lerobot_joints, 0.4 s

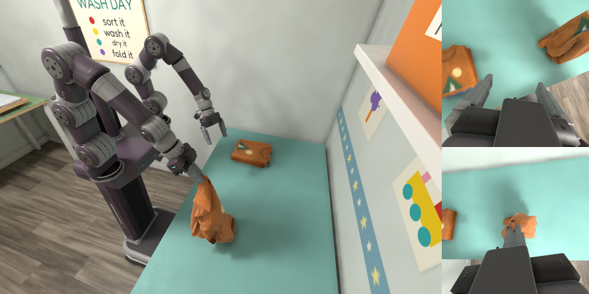R joints -1 -4 16 123 20 11 -25, 457 -166 1150, 57 8 -82, 12 -99 -1, 2. L joints 14 -17 50 115 65 23 -101, 390 188 1055, 42 -26 -87, -49 -87 2, 94. Torso joints 770. Base. Camera 673 -588 1662, -25 74 -63, 95 32 0
{"right_j1.pos": -1.1, "right_j2.pos": -4.3, "right_j3.pos": 15.7, "right_j4.pos": 123.4, "right_j5.pos": 20.3, "right_j6.pos": 11.2, "right_j7.pos": -24.5, "right_grip.pos": 3, "left_j1.pos": 13.5, "left_j2.pos": -17.1, "left_j3.pos": 49.5, "left_j4.pos": 115.4, "left_j5.pos": 64.5, "left_j6.pos": 22.8, "left_j7.pos": -101.4, "left_grip.pos": 100, "t1.pos": 769.9, "forward.pos": 0.0, "left.pos": 0.0, "turn_left.pos": 0.0}

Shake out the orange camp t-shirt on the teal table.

{"right_j1.pos": -5.1, "right_j2.pos": -12.2, "right_j3.pos": 13.7, "right_j4.pos": 123.8, "right_j5.pos": 36.9, "right_j6.pos": 8.1, "right_j7.pos": -40.6, "right_grip.pos": 0, "left_j1.pos": 22.2, "left_j2.pos": -18.2, "left_j3.pos": 50.4, "left_j4.pos": 118.9, "left_j5.pos": 77.7, "left_j6.pos": 34.6, "left_j7.pos": -129.6, "left_grip.pos": 100, "t1.pos": 772.0, "forward.pos": 0.0, "left.pos": 0.0, "turn_left.pos": 0.0}
